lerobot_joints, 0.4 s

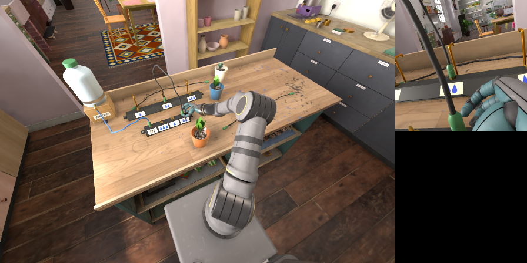R joints 47 49 26 96 77 44 -65, 576 -42 38, 13 85 -51, 99 -15 0, 13, tips 14 21 91, 14 57 92, 6 36 62. Torso joints 526. Base. Head -25 52. Camera 8 126 632, 56 -26 -79, -42 -91 0
{"j1.pos": 47.1, "j2.pos": 49.4, "j3.pos": 25.9, "j4.pos": 95.8, "j5.pos": 77.1, "j6.pos": 43.9, "j7.pos": -65.3, "grip.pos": 16, "thumb_x.pos": 14.2, "thumb_y.pos": 21.3, "thumb_z.pos": 90.6, "index_x.pos": 14.3, "index_y.pos": 57.3, "index_z.pos": 91.9, "middle_x.pos": 5.7, "middle_y.pos": 36.5, "middle_z.pos": 61.8, "t1.pos": 526.3, "forward.pos": 0.0, "left.pos": 0.0, "turn_left.pos": 0.0, "pan.pos": -25.1, "tilt.pos": 52.1}

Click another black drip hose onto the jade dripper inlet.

{"j1.pos": 51.0, "j2.pos": 47.0, "j3.pos": 22.6, "j4.pos": 94.1, "j5.pos": 71.2, "j6.pos": 50.8, "j7.pos": -63.4, "grip.pos": 15, "thumb_x.pos": 14.1, "thumb_y.pos": 21.6, "thumb_z.pos": 90.4, "index_x.pos": 14.3, "index_y.pos": 56.6, "index_z.pos": 91.9, "middle_x.pos": 5.7, "middle_y.pos": 36.2, "middle_z.pos": 61.2, "t1.pos": 526.3, "forward.pos": 0.0, "left.pos": 0.0, "turn_left.pos": 0.0, "pan.pos": -25.0, "tilt.pos": 52.1}
